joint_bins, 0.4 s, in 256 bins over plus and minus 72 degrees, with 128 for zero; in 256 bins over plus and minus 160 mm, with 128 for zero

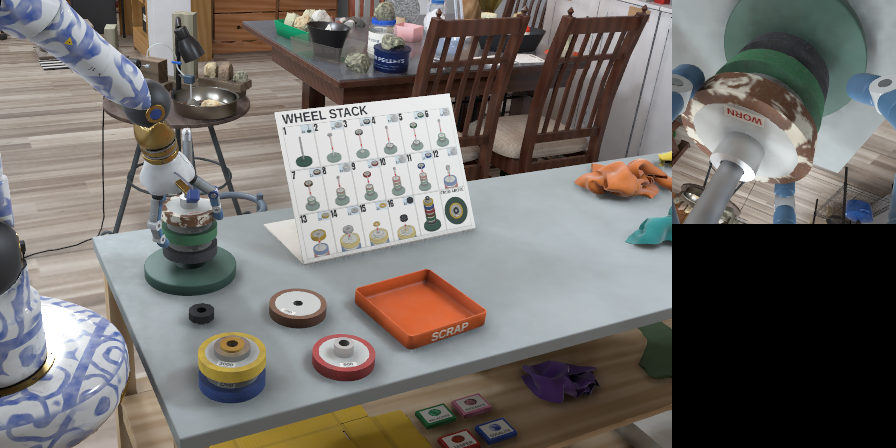R joints 65 -11 119 129 31 29 -156, 259 358 125, 12 32 -94, -98 -10 -16, 107, tips 0 -68 147, 48 28 147, -52 31 147. Torso joints 533. Base. Camera 477 -881 732, 4 90 -44, 100 -2 6

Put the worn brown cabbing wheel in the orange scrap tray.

127 129 127 128 126 128 129 86 128 138 126 121 124 125 134 121 125 128 128 128 128
